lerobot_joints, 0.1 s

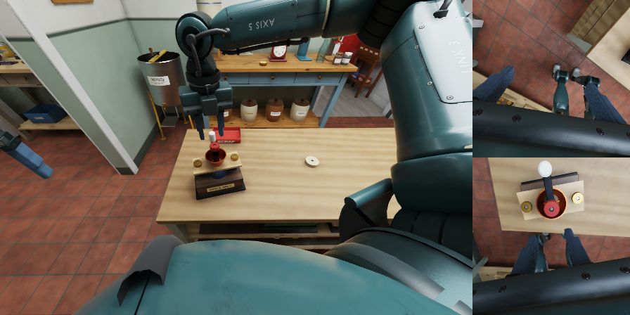R joints 123 28 -113 98 -62 80 68, 447 -103 275, 0 0 -100, -10 -100 0, 41. L joints 121 60 -104 106 -72 98 -135, 421 292 299, 0 0 -100, 0 -100 0, 110. Torso joints 403. Base. Head -23 46. Camera 104 -31 532, 64 -27 -72, -39 -92 0
{"right_j1.pos": 122.9, "right_j2.pos": 27.7, "right_j3.pos": -113.5, "right_j4.pos": 98.3, "right_j5.pos": -62.1, "right_j6.pos": 80.2, "right_j7.pos": 67.6, "right_grip.pos": 37, "left_j1.pos": 120.6, "left_j2.pos": 60.4, "left_j3.pos": -104.3, "left_j4.pos": 106.3, "left_j5.pos": -72.2, "left_j6.pos": 98.0, "left_j7.pos": -134.7, "left_grip.pos": 100, "t1.pos": 402.6, "forward.pos": 0.0, "left.pos": 0.0, "turn_left.pos": 0.0, "pan.pos": -22.8, "tilt.pos": 45.8}

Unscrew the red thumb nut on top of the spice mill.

{"right_j1.pos": 124.5, "right_j2.pos": 26.5, "right_j3.pos": -117.1, "right_j4.pos": 97.2, "right_j5.pos": -60.3, "right_j6.pos": 77.7, "right_j7.pos": 93.2, "right_grip.pos": 37, "left_j1.pos": 120.7, "left_j2.pos": 60.4, "left_j3.pos": -104.3, "left_j4.pos": 106.3, "left_j5.pos": -72.2, "left_j6.pos": 98.0, "left_j7.pos": -134.7, "left_grip.pos": 100, "t1.pos": 402.7, "forward.pos": -0.1, "left.pos": 0.0, "turn_left.pos": 0.0, "pan.pos": -22.7, "tilt.pos": 45.7}
